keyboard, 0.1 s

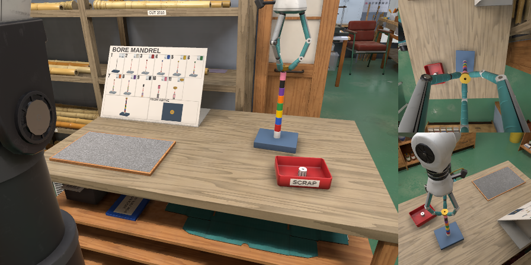R 243 195 837, 0 100 0, 74 0 67, 23, tips 0 -17 199, 16 10 199, -16 9 199. Camera 1210, -1 43 90, 100 2 0

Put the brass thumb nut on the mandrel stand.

> e12 x15
